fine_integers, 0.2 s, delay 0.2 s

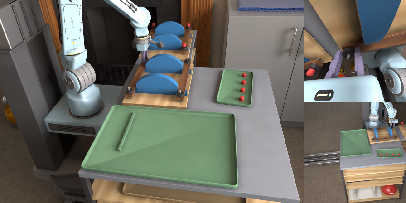R 315 163 59, 0 0 -100, -5 -100 0, 31. Base. Camera 638 -971 654, -21 79 -58, 98 21 -6
31462,16304,5884,-31372,767,-35,3131,0,0,0

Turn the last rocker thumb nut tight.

31509,16566,5908,-31377,-466,-33,0,3,-5,0
